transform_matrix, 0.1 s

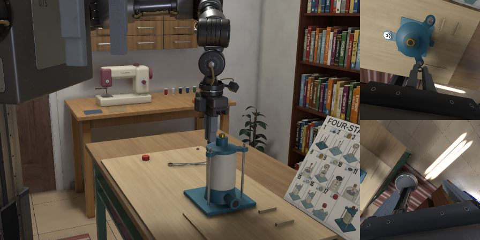R 425 -434 537, 0 0 -100, 0 -100 0, 110. L 469 198 241, 0 0 -100, 60 -80 0, 13. Base. Camera 622 -880 579, -21 94 -26, 98 22 0
right matrix: 1.000 0.000 0.000 0.425 0.000 -1.000 0.000 -0.434 0.000 0.000 -1.000 0.537; gripper: 0.110
left matrix: 0.803 0.596 0.002 0.469 0.596 -0.803 0.001 0.198 0.002 0.001 -1.000 0.241; gripper: 0.013
base: 0.000 0.000 0.000

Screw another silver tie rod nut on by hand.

right matrix: 1.000 0.000 0.001 0.425 0.000 -1.000 0.001 -0.435 0.001 -0.001 -1.000 0.537
left matrix: 0.803 0.595 0.003 0.469 0.595 -0.803 0.000 0.198 0.002 0.001 -1.000 0.237; gripper: 0.011
